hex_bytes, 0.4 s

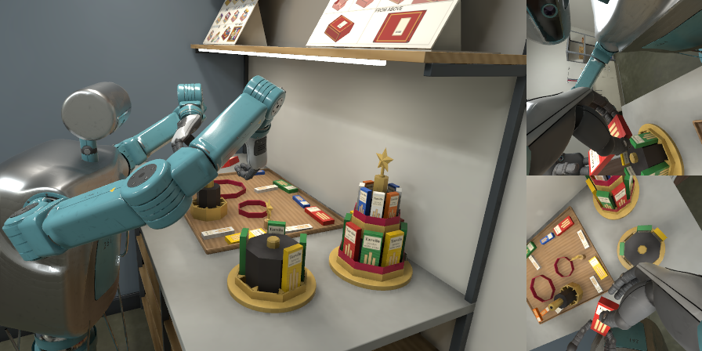R -52 258 903, -54 36 76, 36 92 -18, 35, tips 15 22 125, 21 72 126, 4 72 125. L -161 304 960, 52 81 -27, 46 0 89, 41, tips 15 -18 124, 21 -73 126, 5 -74 125. Base. Camera 568, 1 32 95, 100 -3 0

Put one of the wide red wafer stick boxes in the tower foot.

78F8498DF8827F380BA2A800800800800800800800800800800800800800800800BAA8078078057F97E8805800800800800800800
